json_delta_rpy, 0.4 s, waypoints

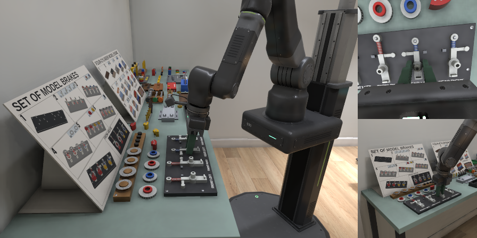R 506 26 27, 16 -7 -99, -42 -91 0, 23. Base. Camera 825 612 405, -40 -83 -38, -90 43 0

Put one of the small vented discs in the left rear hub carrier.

{"arm": {"position": {"x": -0.8, "y": -0.8, "z": -0.3}, "rotation": {"roll": 0.1, "pitch": 0.0, "yaw": 0.0}, "grip": 0.44}, "base": {"forward": 0.1, "left": 0.0, "turn_left": 0.0}}
